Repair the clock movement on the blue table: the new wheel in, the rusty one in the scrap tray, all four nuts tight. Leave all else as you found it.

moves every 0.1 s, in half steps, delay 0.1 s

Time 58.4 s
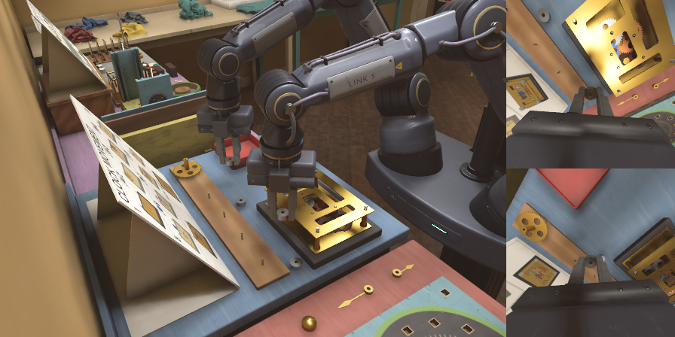C534 R479617432500600500595500470021e542534473 L506617384500600500596500472021e581542404

R498522499500604500500 L500522500502608501500
R502542501500580500500 L503542500499582502500
R503560500500554500500 L503560500500556500500
R502568501500526500500e486518472 L503570502500526500500
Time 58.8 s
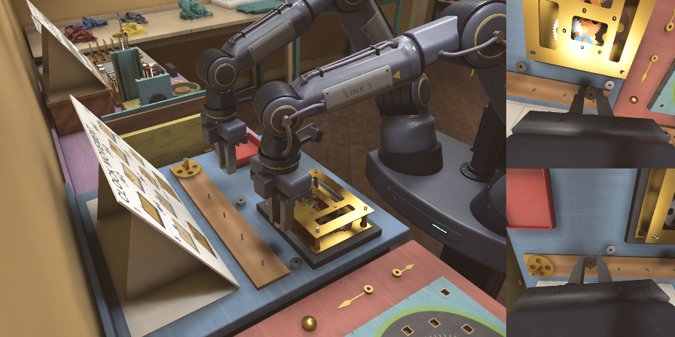C534 R478623432500600500557500418021e542535468 L505623385500600500557500418021e580542399

R503568500 L503568500
R503552500 L503552500
R504534501 L503534500
R503516500 L503518500
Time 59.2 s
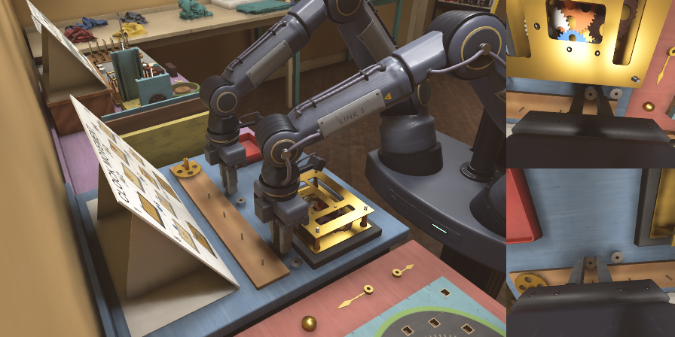C534 R478636432500600500550500414021e539538463 L505636385500600500551500414021e576546398

R503508500 L503508500
hold
hold
R503500500500500500515 L503500500500502500515
hold
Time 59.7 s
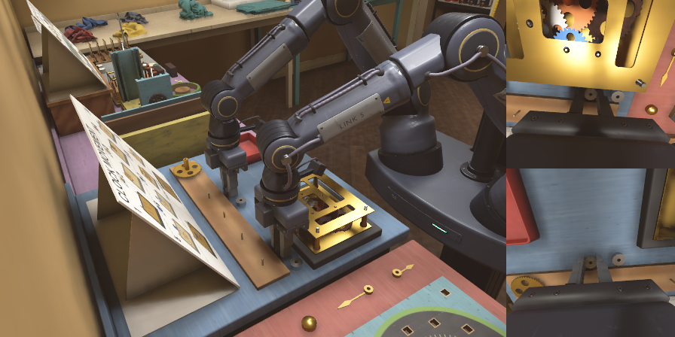C534 R478638432500600500551500414021e538539463 L505638385500600500551500414021e576547398

hold
hold
hold
hold
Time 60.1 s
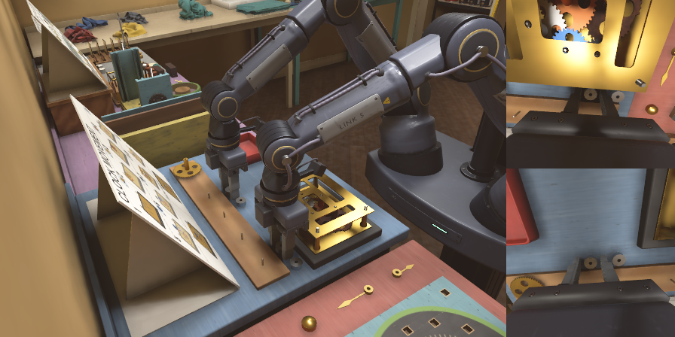C534 R478638432500600500551500414036e538539463 L505638385500600500550500413036e576547398

R502496501 L502494501
R502486501 L502480501
R503470500 L503460500
R503448500 L503432500
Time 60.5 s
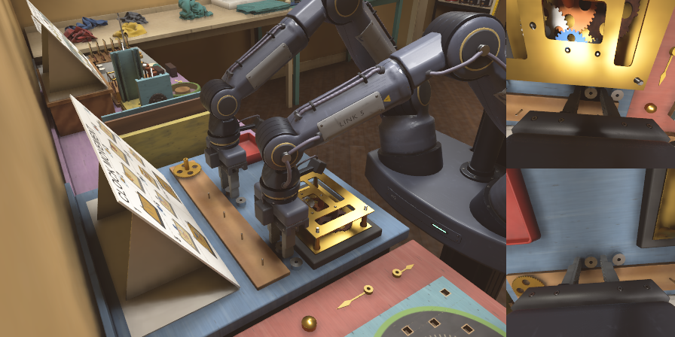C534 R478636433500600500551500414036e539539463 L505636385500600500550500413036e576546398

R503432500 L501412498
R500422500 L502418501
R504424501500500500484 L504442501500500500540
R511440505 L511474508500500500540
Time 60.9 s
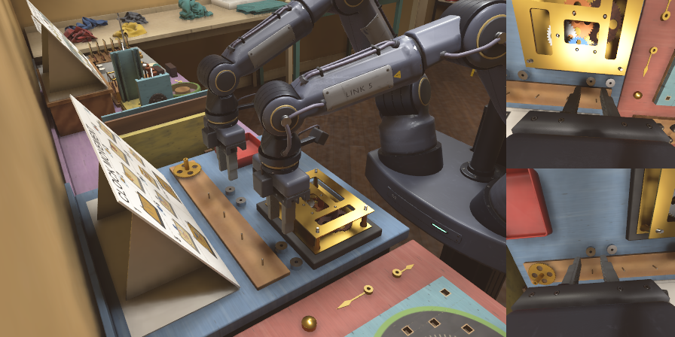C534 R478623432500600500551500414036e542535466 L505620385500600500550500413036e580542398

R521460513 L523490519500500500540
R538478526 L545498540500500500540
R554490537 L562498558500500500540
R572498548 L570498566500500500539e553464536
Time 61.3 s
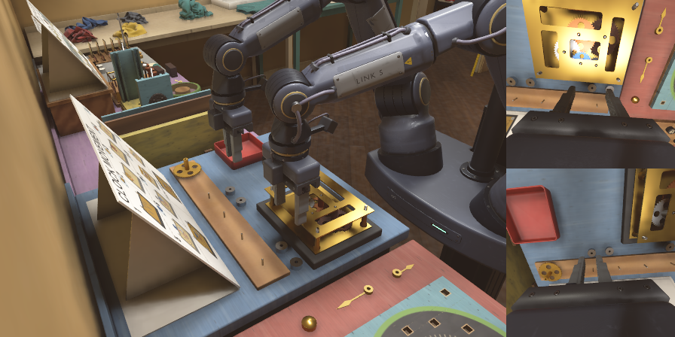C534 R483615436500600500551500414020e547531471 L511618391500600500550500414065e585538400

R578500552 L567498564
R577498551 L553498549
R564498542 L532498528
R548500530 L518500513
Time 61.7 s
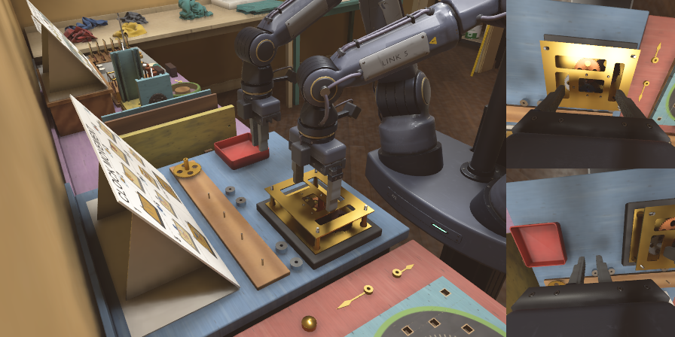C534 R498615447500600499551500414020e558524483 L523618402500600500550500414096e596531406

R529500518
R514498508
hold
R504498501
